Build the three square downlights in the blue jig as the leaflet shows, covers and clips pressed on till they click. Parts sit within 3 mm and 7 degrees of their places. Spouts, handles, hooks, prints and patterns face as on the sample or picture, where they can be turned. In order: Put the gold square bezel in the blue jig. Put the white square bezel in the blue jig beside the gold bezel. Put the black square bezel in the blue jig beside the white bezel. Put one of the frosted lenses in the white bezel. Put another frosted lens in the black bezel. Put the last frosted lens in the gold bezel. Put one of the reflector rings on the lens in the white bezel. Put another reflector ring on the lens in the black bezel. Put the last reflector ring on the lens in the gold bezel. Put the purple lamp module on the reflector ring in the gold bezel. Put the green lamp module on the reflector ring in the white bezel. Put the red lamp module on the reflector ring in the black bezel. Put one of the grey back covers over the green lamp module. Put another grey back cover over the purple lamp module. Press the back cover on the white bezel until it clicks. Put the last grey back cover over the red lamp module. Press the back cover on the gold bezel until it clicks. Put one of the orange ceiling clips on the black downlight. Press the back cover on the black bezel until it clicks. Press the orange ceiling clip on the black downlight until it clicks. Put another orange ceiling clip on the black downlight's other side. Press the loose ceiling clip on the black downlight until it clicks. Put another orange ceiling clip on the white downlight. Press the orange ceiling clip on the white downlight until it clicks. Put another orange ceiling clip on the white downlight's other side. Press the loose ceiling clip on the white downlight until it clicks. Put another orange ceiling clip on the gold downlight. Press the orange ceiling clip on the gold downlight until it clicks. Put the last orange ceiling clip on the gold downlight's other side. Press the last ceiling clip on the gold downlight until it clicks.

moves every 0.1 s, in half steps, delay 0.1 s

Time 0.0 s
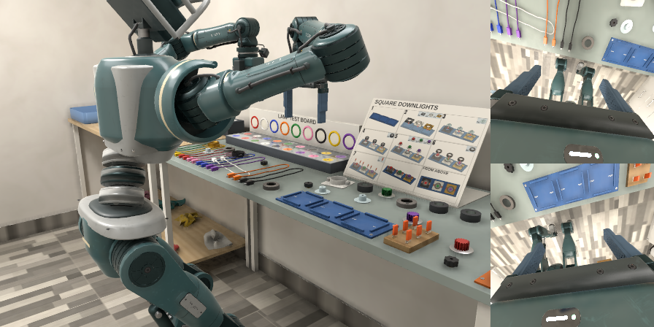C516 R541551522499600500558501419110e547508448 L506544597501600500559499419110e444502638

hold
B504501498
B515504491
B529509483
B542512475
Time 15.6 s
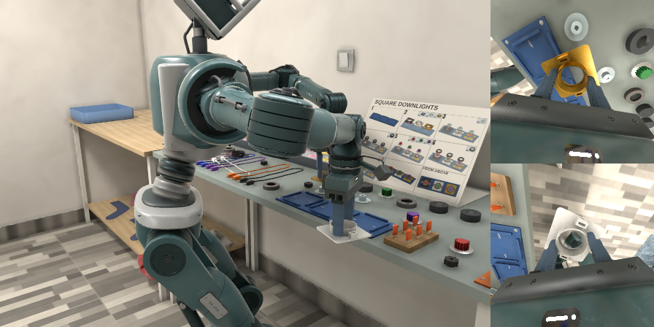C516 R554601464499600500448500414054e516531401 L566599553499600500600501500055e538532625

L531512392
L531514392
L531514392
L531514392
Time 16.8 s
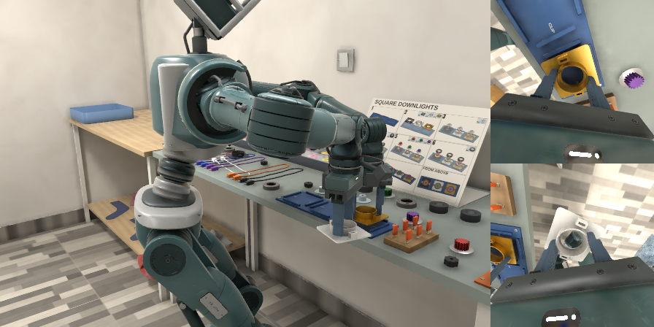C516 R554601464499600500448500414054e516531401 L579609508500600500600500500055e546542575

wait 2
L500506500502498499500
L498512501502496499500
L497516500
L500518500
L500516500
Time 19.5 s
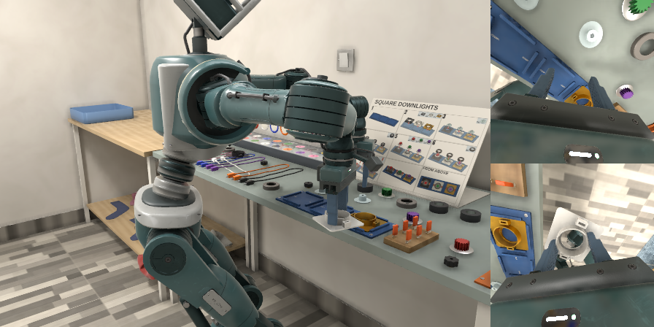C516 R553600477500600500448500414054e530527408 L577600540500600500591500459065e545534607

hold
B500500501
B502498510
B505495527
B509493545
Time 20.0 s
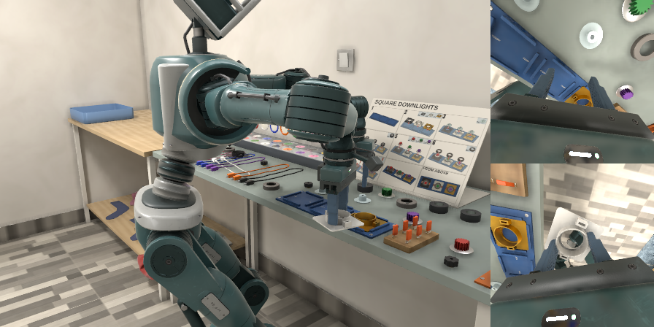C516 R554600477500600500449500414054e531527408 L577599541500600500592500460065e544534608

B511491556
L501500502 B512491560
B511491557
B509493546
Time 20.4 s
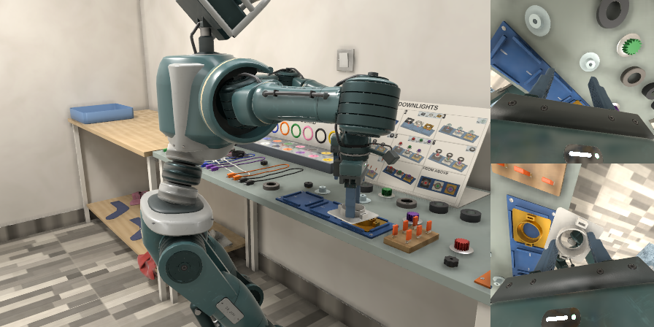C516 R566600489500600500463500407054e554527417 L579600555500600500597500475065e536534616

B505495529
B502498511
hold
hold
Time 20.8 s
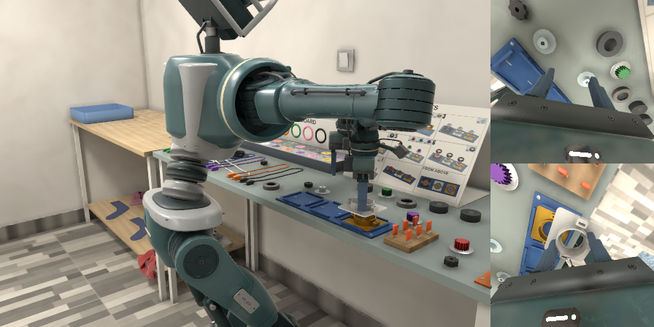C516 R573600496500600500472499404054e568527424 L579600564500600500599500484065e531534620

hold
hold
R494500521 L485498523500500500504
R487498544 L468496552
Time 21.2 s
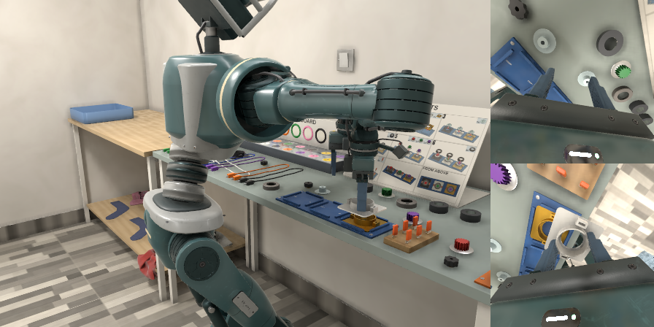C516 R572600496500600500472500404054e567527424 L579599563500600500599500484065e531534620

R478500567 L454496579
R473504581 L445494591
R471508588e563486603 L441494595
R472514590503498500500e553494609 L439494596
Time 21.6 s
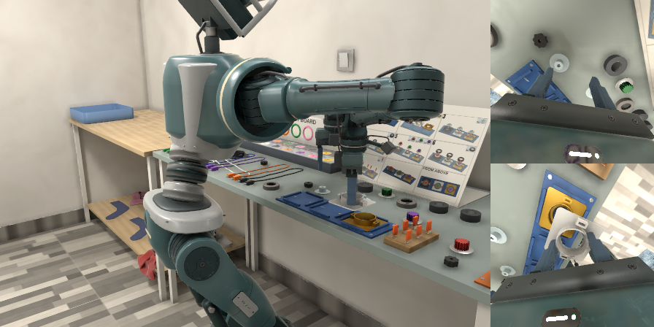C516 R568601509500600499472499404054e578525438 L570598578500600500599500484069e521533634

R473520587e543502610 L439496596
R473526581 L439498596
R481536556 L441500595
R490540532 L439500596
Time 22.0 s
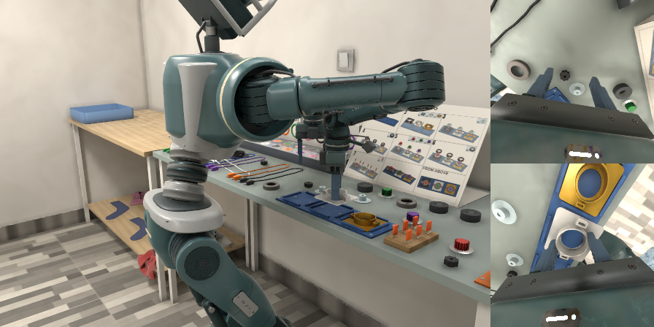C516 R562605528500600500473500404054e588525462 L556598599501600500599499484069e502531650

R496526511 L441498595
R500510503 L439500596
L440502598500498503500
L440504598
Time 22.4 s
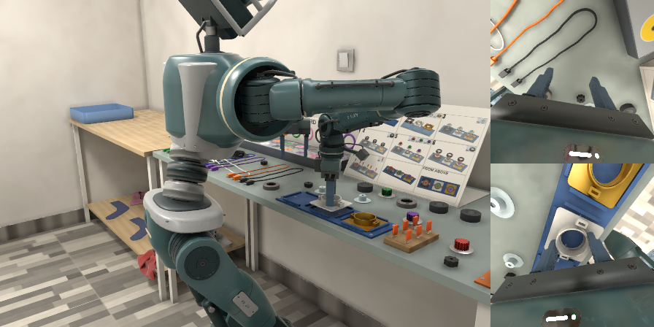C516 R561611532500600500473500404054e589529468 L543597619501600500599499484069e479532658

L441506595
L441506595
L439506596
L439508596
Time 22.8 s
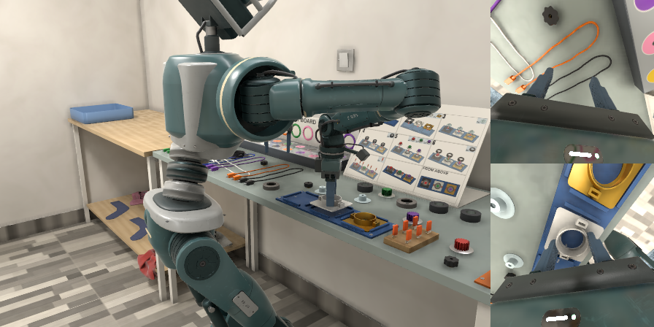C516 R561611532500600500473500404054e589529468 L530599640500600499599500484069e458532660

L439510596
L441510595
L441512595
L441512595
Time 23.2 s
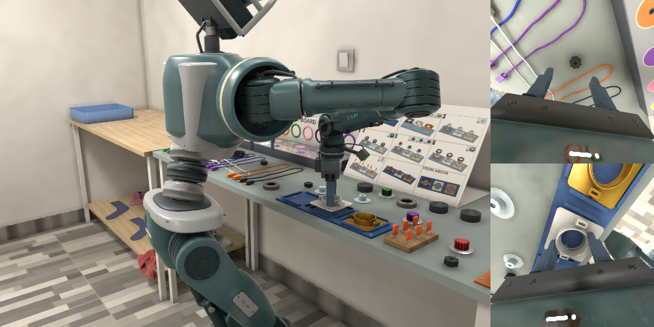C516 R561611532500600500473500404054e589529467 L517600661500600500599500485069e443533657

L441512595
L441514595
L442516596
L444516592
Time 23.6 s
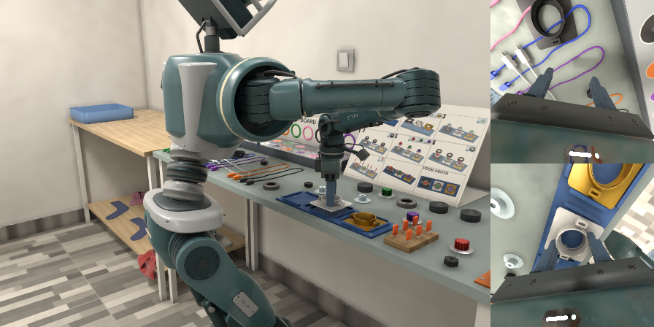C516 R561611532500600500473500404054e589529468 L504603681500600500599500485069e435533655

L451518576
L461520557
L480516532
L495510509
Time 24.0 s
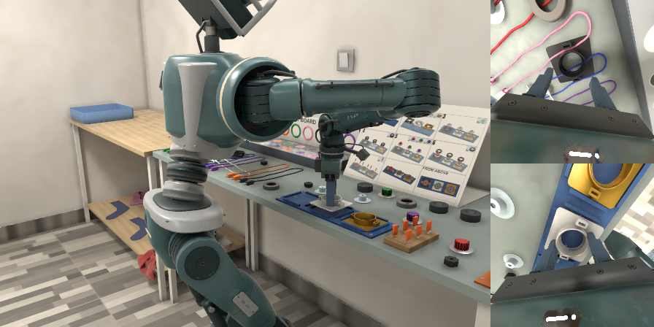C516 R561611532500600500473500404054e589529468 L493607698500600500599500485069e435533655

hold
hold
hold
R500506500
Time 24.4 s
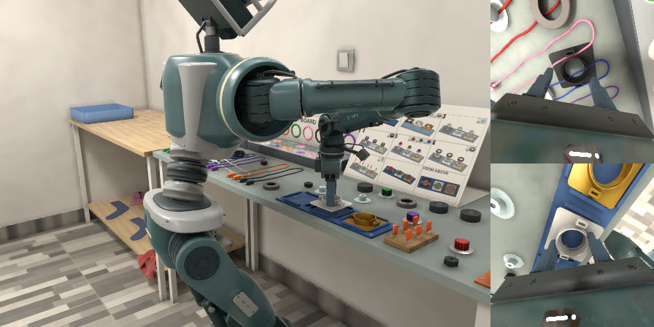C516 R561611532500600500473500404054e589529468 L492609699500600500599500485069e435533655

R501512502 L501502502
R500518500500502500500 L505506503
R500522500 L509516505
R500518500 L507530502
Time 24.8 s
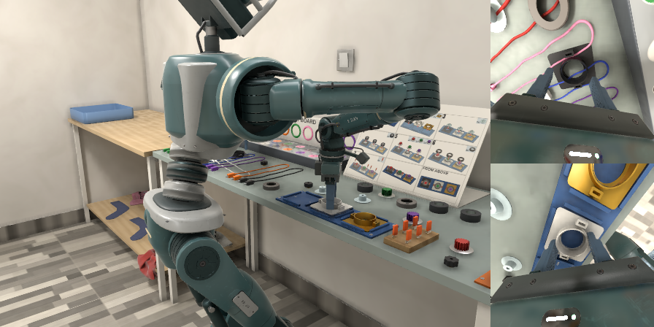C516 R561613532500600500472500404054e590530468 L493610700500600500599500485069e436533655

R500510500 L503538500
R500504500 L498526501
R500502500
hold
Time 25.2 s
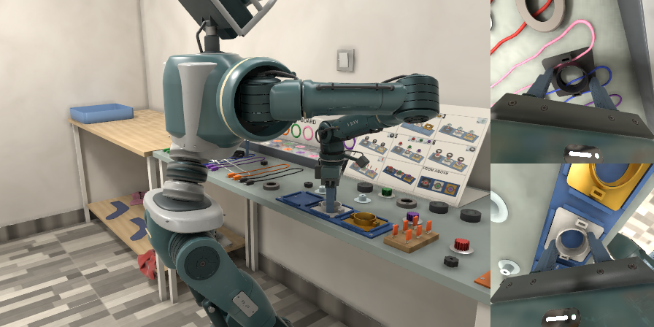C516 R561615532500600500472500404054e590532469 L494615700500600500599500485069e439534656

R500502500500500500510 L500500500500500500482
hold
hold
hold
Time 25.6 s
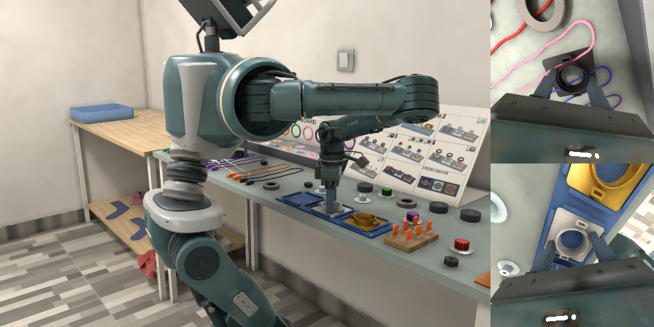C516 R561616532500600500472500404064e590532469 L494615700500600500599500485056e439535656

R500496500
R500480500 L502490499500500500494
R500462503500498500500 L502478499
R500456516500494500500 L502460496
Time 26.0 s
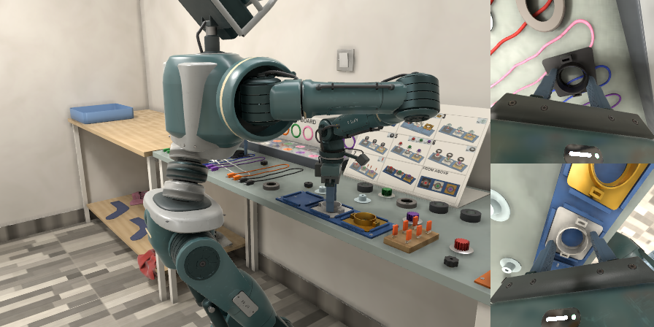C516 R561613532500600500472500404064e590531468 L494614700500600500599500485055e439534656

R501460536500490500500 L503446487500498500500
R502472566500480500500 L511444457500490500500
R502484588498470501470 L521454424500482500500
R501494602498466501500e498494602 L524466403500480500500
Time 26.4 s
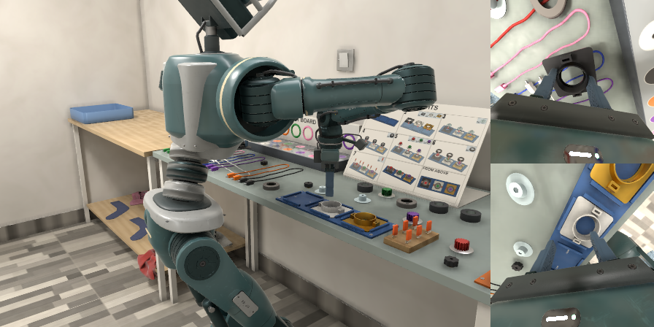C516 R561605542500600500483500401064e590527475 L496603693500600501599500490055e434533654

R502500607500466500500e491500603 L526478396498480501500
R502504607502466499500 L528490392497480500500
R503512598501466502500 L527496398499480498500
R502518578501474502500 L523500411500482500500
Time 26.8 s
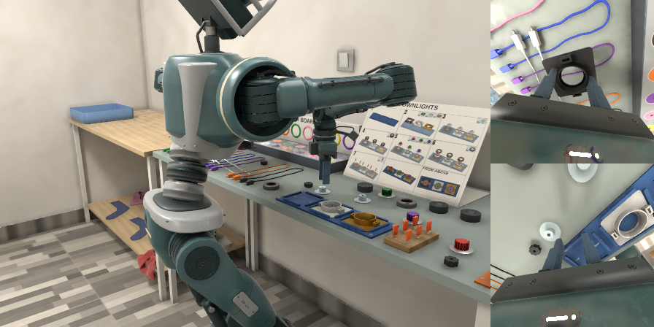C516 R562606565500600499509499400034e588527496 L501599671500600500600500504055e430532652

R501522556502484499500 L517504432498486501500
R503518529502492499500 L510504461497492500500
R502512509
hold
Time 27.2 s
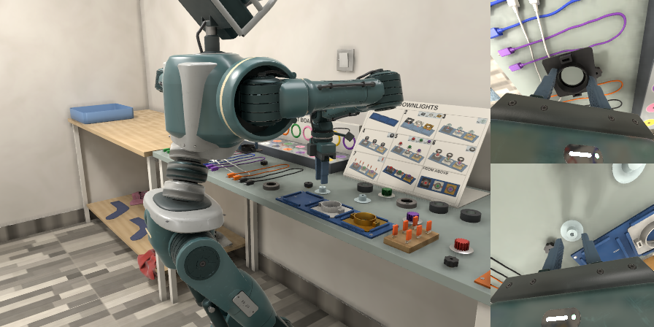C516 R562610575500600499520499402034e585531507 L505600659500600500599500513055e431532653

hold
hold
R504514499
R506528498
R504534499
